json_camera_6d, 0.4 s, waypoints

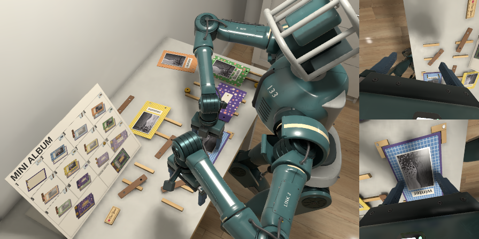R 100 80 1384, 1 63 77, 88 36 -30, 84. L 22 199 1083, 2 64 77, -68 -56 48, 110. Base. Camera 1149, 0 -63 -77
{"right": {"position": [0.100, 0.080, 1.384], "rotation": [0.467, -0.686, 0.557, 0.884, 0.359, -0.299], "gripper": 0.084}, "left": {"position": [0.022, 0.199, 1.083], "rotation": [-0.733, 0.530, -0.426, -0.680, -0.557, 0.477], "gripper": 0.110}, "base": [0.000, 0.000, 0.000]}

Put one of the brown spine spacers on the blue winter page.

{"right": {"position": [0.062, 0.035, 1.369], "rotation": [0.495, -0.645, 0.583, 0.869, 0.380, -0.317], "gripper": 0.041}, "left": {"position": [0.022, 0.199, 1.083], "rotation": [-0.733, 0.530, -0.426, -0.680, -0.557, 0.477], "gripper": 0.110}, "base": [0.000, 0.000, 0.000]}
